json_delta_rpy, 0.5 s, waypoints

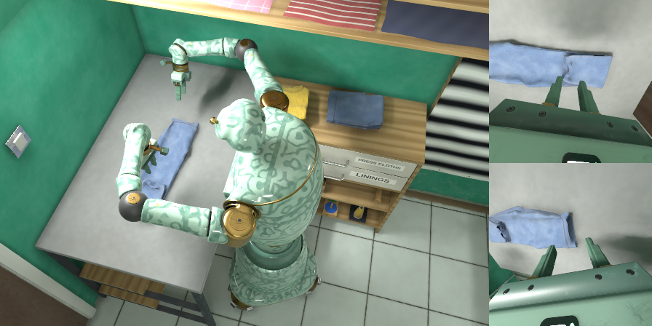R 534 -408 149, 0 35 -94, 7 -93 -35, 56. L 495 12 195, -1 0 -100, 18 98 0, 30. Base. Camera -102 700 1501, 16 -51 -84, -96 -27 -2

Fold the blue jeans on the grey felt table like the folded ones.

{"right": {"position": {"x": 0.6, "y": -6.4, "z": -54.1}, "rotation": {"roll": 17.4, "pitch": 1.4, "yaw": -2.0}, "grip": 0.55}, "left": {"position": {"x": 0.4, "y": -0.3, "z": -0.3}, "rotation": {"roll": 0.1, "pitch": 0.0, "yaw": 0.0}}, "base": {"forward": 0.0, "left": -0.1, "turn_left": 0.0}}
